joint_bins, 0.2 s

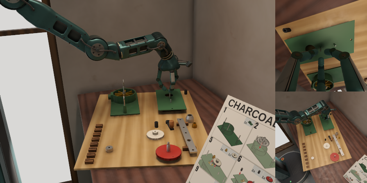R joints -4 44 53 19 -62 150, 664 68 83, -1 0 -100, -87 -50 1, 21, tips 0 -19 152, 16 10 153, -16 9 153. Torso joints 757. Base. Camera 241 -1107 562, 21 91 -37, 97 -25 -5

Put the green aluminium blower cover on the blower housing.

128 130 123 128 130 127 36 128 128 128 128 128 128 128 128 128 128 128 128 128
